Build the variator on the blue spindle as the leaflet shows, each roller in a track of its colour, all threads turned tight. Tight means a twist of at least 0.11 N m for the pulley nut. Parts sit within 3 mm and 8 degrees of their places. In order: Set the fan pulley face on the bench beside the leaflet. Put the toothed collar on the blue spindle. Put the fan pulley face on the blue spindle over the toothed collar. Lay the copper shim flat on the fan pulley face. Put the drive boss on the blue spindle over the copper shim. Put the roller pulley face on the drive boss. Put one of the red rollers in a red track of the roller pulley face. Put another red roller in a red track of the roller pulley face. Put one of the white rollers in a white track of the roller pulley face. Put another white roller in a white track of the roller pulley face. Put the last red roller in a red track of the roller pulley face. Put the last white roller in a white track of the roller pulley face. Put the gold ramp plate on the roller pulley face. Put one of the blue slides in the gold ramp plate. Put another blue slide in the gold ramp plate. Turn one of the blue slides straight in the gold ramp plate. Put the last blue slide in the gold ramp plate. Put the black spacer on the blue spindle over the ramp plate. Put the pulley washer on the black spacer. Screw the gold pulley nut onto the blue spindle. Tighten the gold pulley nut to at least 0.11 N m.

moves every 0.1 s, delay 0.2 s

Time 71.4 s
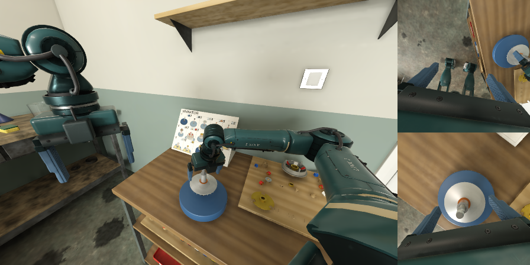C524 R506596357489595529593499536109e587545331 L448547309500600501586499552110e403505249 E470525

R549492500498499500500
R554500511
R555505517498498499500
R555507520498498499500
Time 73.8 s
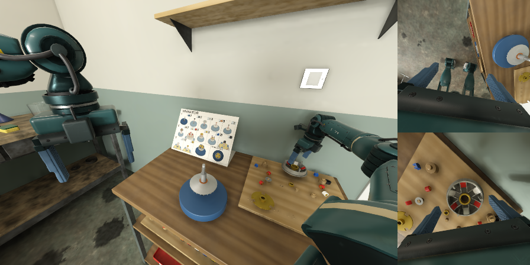C524 R625602392493599512589500545109e609545312 L448547309500600501586499552110e403505249 E470525

hold
hold
R499509500
R498518499
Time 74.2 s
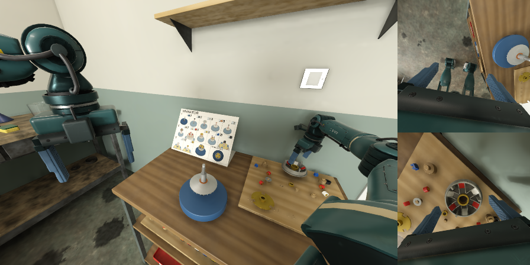C524 R625602393494599513589500545109e609546313 L448547309500600501586499552110e403505250 E470525

R498522499
R499521500
R500519501
R500516501
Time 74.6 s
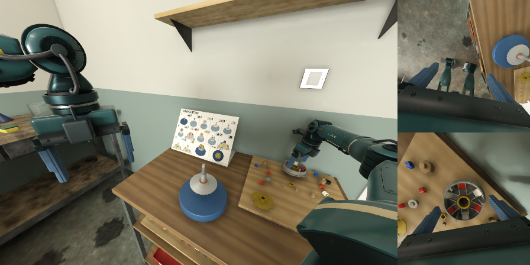C524 R625609392494599513589500545109e609547313 L448547309500600501586499552110e403505250 E470525

R500509500
hold
R500500500
R500500500
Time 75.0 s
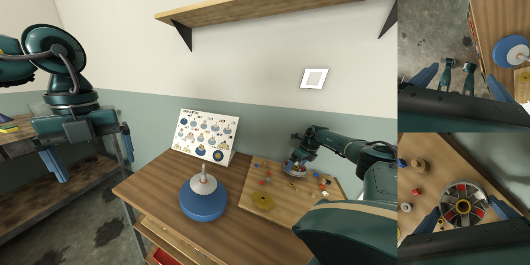C524 R624615393494599513589500545109e608548314 L448547309500600501586499552110e403505249 E470525

hold
hold
R500500500500500500479
hold
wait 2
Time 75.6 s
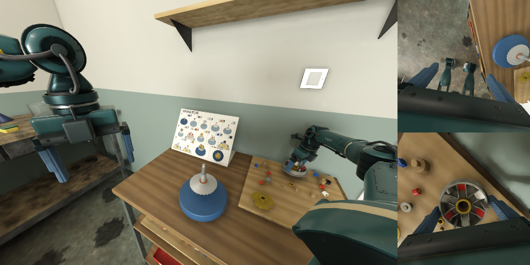C524 R624615393494599513589500545103e608548314 L448547309500600501586499552110e403505250 E470525

R500499500
R500494500
R500488500
R498482499
R493479497
